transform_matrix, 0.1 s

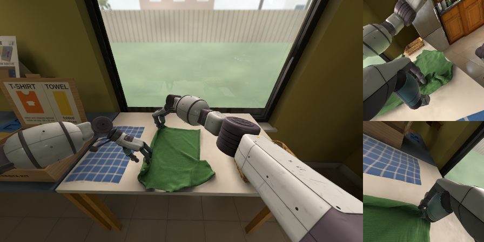R 953 159 31, 0 1 -100, 47 88 1, 0, tips 21 48 154, 31 64 155, 6 61 155. L 646 213 43, -1 -18 -98, 1 98 -18, 36, tips 21 -30 153, 30 -86 155, 6 -86 155. Base. Head 0 35. Camera 233 0 581, 82 0 -57, 0 -100 0
right matrix: -0.882 0.471 0.004 0.953 0.471 0.882 0.010 0.159 0.001 0.010 -1.000 0.031; gripper: 0.000; thumb: 0.021 0.048 0.154; index: 0.031 0.064 0.155; middle: 0.006 0.061 0.155
left matrix: -1.000 0.007 -0.009 0.646 0.009 0.984 -0.178 0.213 0.008 -0.178 -0.984 0.043; gripper: 0.036; thumb: 0.021 -0.030 0.153; index: 0.030 -0.086 0.155; middle: 0.006 -0.086 0.155
base: 0.000 0.000 0.000
head: 0.000 0.609

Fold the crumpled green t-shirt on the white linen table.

right matrix: -0.882 0.471 0.003 0.953 0.471 0.882 0.010 0.158 0.002 0.010 -1.000 0.031; thumb: 0.024 0.076 0.142; index: 0.028 0.045 0.147; middle: 0.007 0.052 0.150
left matrix: -1.000 0.007 -0.009 0.646 0.008 0.984 -0.176 0.213 0.007 -0.176 -0.984 0.030; thumb: 0.021 -0.029 0.153; index: 0.030 -0.086 0.154
